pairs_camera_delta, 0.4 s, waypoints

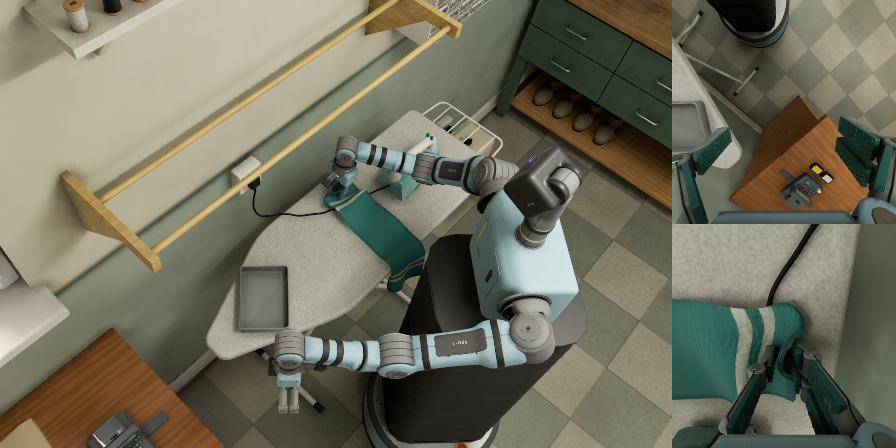R 8 -100 2055, -11 52 85, -73 -62 29, 19. L -115 386 1550, -7 54 84, 4 84 -54, 120. Camera 2571, 7 -54 -84

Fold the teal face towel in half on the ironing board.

R: position x=+7 y=+8 z=+0 rotation rx=-1.0 ry=+0.7 rz=-0.5 grip=-12 | L: position x=+0 y=+0 z=+0 rotation rx=+0.0 ry=-0.1 rz=+0.0
